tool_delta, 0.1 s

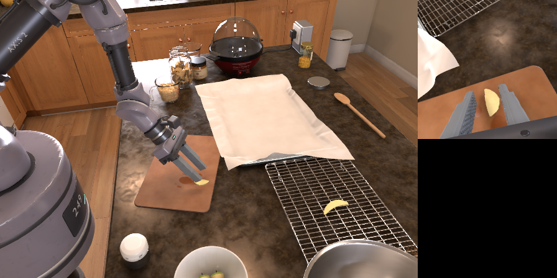R -63 628 643, 59 79 -15, -26 1 -97, 37. Camera 676, -3 62 78, 100 5 0

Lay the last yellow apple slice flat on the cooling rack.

R499500519501499499497
